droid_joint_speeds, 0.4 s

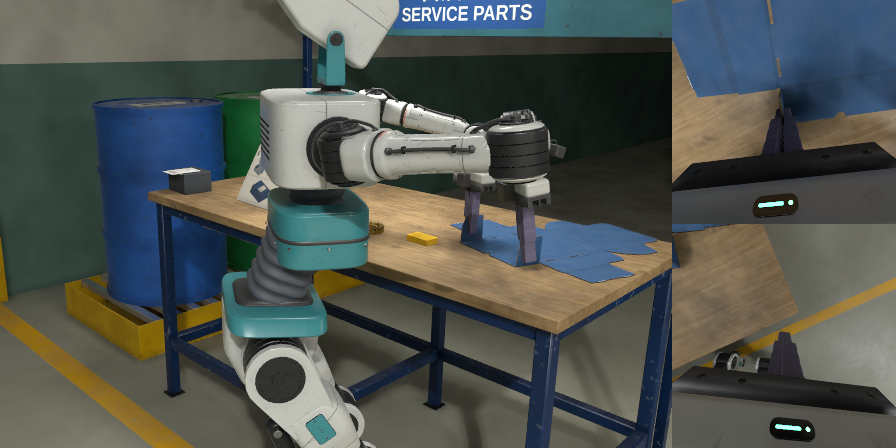R joints 101 52 -96 120 88 -85 68, 431 -203 129, 17 0 -98, 0 -100 0, 0. L joints 95 47 -107 81 96 -78 47, 530 312 38, -1 0 -100, 24 -97 0, 2. Torso joints 321. Base. Camera -214 -1389 542, 20 94 -26, 98 -21 1

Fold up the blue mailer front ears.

[0.00, 0.00, 0.00, 0.00, 0.00, 0.00, 0.00, 1.00, -0.04, -0.31, 0.07, 0.17, -0.06, -0.02, 0.20, 1.00, 0.002, 0.000, 0.000, 0.000]
